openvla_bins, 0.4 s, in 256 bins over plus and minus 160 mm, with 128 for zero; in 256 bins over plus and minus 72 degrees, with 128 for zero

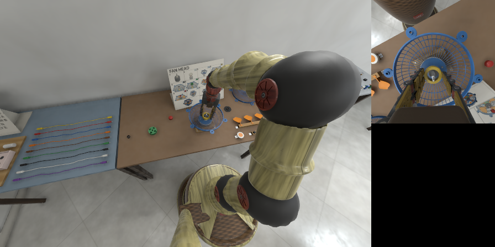R 137 -60 806, -1 51 86, -98 -18 10, 50. Base. Camera 789, 0 -51 -86

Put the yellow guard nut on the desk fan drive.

128 129 130 128 128 128 79 128 128 128
